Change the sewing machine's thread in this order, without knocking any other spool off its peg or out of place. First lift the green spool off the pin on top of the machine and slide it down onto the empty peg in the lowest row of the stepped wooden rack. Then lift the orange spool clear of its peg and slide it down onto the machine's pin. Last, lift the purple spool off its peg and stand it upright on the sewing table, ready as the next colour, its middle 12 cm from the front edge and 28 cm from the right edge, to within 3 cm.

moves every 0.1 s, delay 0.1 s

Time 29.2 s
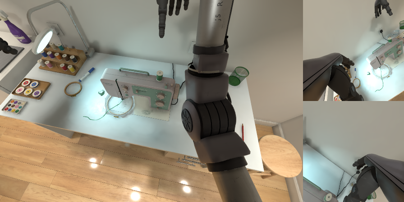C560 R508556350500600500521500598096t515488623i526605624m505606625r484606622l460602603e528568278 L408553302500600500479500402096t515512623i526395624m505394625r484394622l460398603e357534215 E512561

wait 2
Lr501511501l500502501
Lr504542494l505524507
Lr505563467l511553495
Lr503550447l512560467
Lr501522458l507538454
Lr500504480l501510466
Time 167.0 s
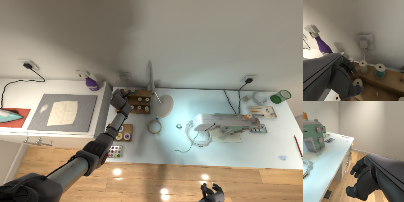C562 R578712226506591541599501483033t515522624i523571626m505570625r489540566l473538559e540637134 L447718371526594523566500425032t515477624i523429625m505429625r489460566l473462559e439646264 E522563

L500513501
L500512501
L500511500
L500507499
hold
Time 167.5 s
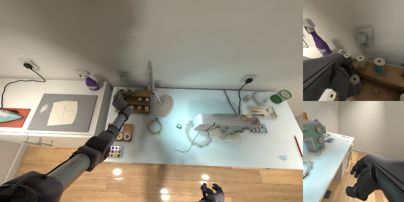C562 R578712226506591541599501483033t515522624i523571626m505570625r489540566l473538559e540637134 L447724371526594523566500425032t515477624i523429625m505429625r489460566l473462559e440645268 E522563

hold
Lt500499500i500501500m500502500
Lt500496500i500504500m500505500
hold
Lt500496500i500504500m500505500
Lt500497500i500504500m500505500
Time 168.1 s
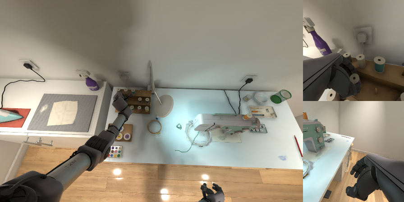C562 R578712226506591541599501483033t515522624i523571626m505570625r489540566l473538559e540637134 L447724371526594523566500425024t515473624i522434625m505435626r489460566l473462559e440645268 E522563

Lt500501500i500504500m500501500
Li500504500m500499500
Lt500494499i500501500m500503499
Lt501488498i500502499m500506498r500500497l500500498
Lt501490498m500505498
Lt501491498i500503499m500505498r500500497l500500497
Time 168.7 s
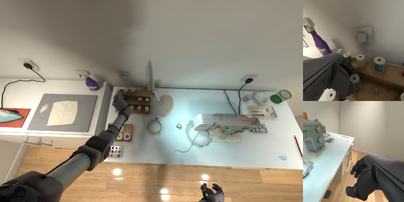C562 R578712226506591541599501483033t515522624i523571626m505570625r489540566l473538559e540637134 L447724371526594523566500425022t515472624i522435625m505436625r489460563l473462557e440645268 E522563

Lt501491498i500504499r500500497
Lm500506498l500500498
Lt501490498r500500497l500500498
Lr500500497l500500498
L500499500t500489497i500505499l500499498
L500494500r500499497l500499498
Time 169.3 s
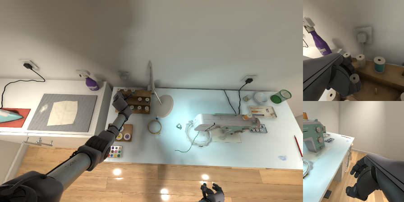C562 R578712226506591541599501483033t515522624i523571626m505570625r489540566l473538559e540637134 L447723371526594523566500425021t515472624i522435625m505436625r489460558l473462553e440645268 E522563

L500488500l500499498
L500482501t501489497m500507497l500499498
L500478500r500499499
L500475500r500498499l500499499
L500476499t501488497
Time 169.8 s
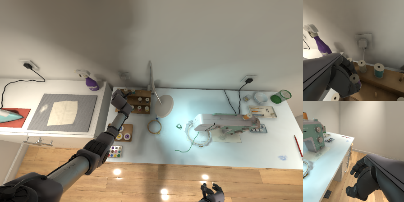C562 R578712226506591541599501483033t515522624i523571626m505570625r489540566l473538559e540637134 L447713371526594523566500425021t515472624i522436625m505436625r488458556l472460551e438647263 E522563

L500480496t501487496i500506498
L499485490
L498491480500502501500
L497494471500504501500
L496496461500505500500
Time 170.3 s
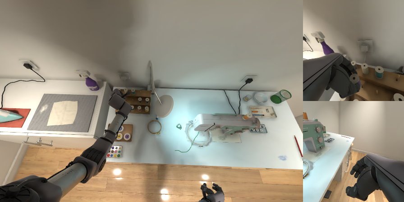C562 R578712226506591541599501483033t515522624i523571626m505570625r489540566l473538559e540637134 L446706360526594522563501422021t515472624i522436625m505436625r488457556l472460551e434651252 E522563

L495496455499506500500
L495498451499507500500
L495499450500507500500
L494501448499507500500
L495502448499508501500
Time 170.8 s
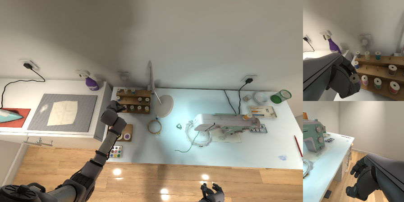C562 R578712225506591541599501484033t515522624i523571626m505570625r489540566l473538559e540637134 L443705336527594518554501416021t515472624i522436625m505436625r488457556l472460551e424654226 E522563

L495502449499508501500
L495503448499508500500
L494502449500508500500
L494502449500508500500
L495503450499507500500
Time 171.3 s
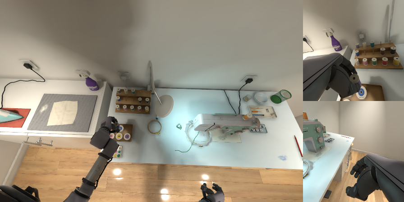C562 R578712226506591541599501484033t515522624i523571626m505570625r489540566l473538559e540637134 L439706305528595513539501408021t515472624i522436625m505436625r488457556l472460551e416647200 E522563

L495502452499506500500
L496501460500505500500
L497501467500505500500
L499501482
hold
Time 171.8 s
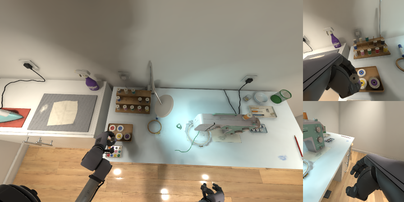C563 R578712225506591541599501483033t515522624i523571626m505570625r489540566l473538559e540637134 L438706288529595511533501405021t515472624i522436625m505436625r488457556l472460551e413638183 E522563

hold
hold
hold
B501498500
B502494500
B504489499
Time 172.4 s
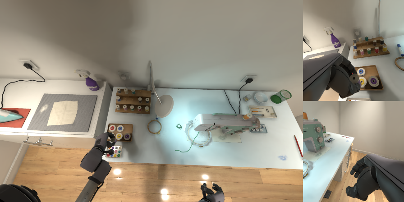C562 R578712226506591541599501483033t515522624i523571626m505570625r489540566l473538559e540637134 L437706288529595511533501405021t515472624i522436625m505436625r488457556l472460551e413638183 E522563

B505485499
B507480499
B509476499
B510473499
L500500500 B511469499
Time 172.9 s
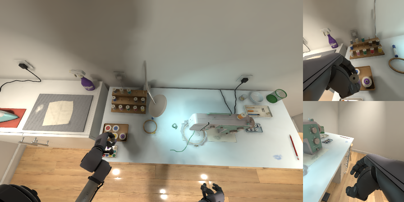C562 R578712226506591541599501483033t515522624i523571626m505570625r489540566l473538559e541637134 L438706288529595511533501405021t515472624i522436625m505436625r488457556l472460551e415638183 E522563

B512465499
B514460498
B516457498
B517454498
B518450498
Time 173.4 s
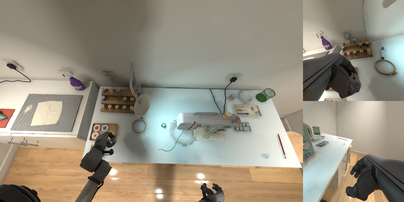C562 R578712226506591541599501483033t515522624i523571626m505570625r489540566l473538559e540637134 L437706288529595511533501405021t515472624i522436625m505436625r488457556l472460551e413638183 E522563

B518448498
B519445498
B521441497
B522440497
B522438497
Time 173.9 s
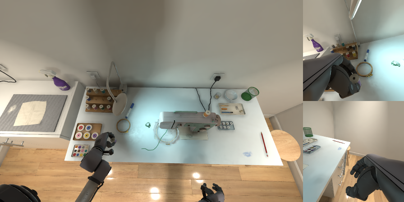C562 R578712226506591541599501483033t515522624i523571626m505570625r489540566l473538559e543637134 L438706288529595511533501405021t515472624i522436625m505436625r488457556l472460551e416638183 E522563

B522436497
B524433497
B524433497
B524432497
B525430497
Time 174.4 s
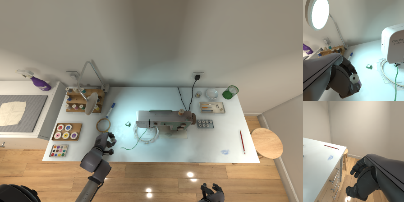C562 R578712226506591541599501483033t515522624i523571626m505570625r489540566l473538559e543637134 L438706288529595511533501405021t515472624i522436625m505436625r488457556l472460551e417638183 E522563

Lt502487497 B526428497
B525429497
B525428497
B525430497
B526429497
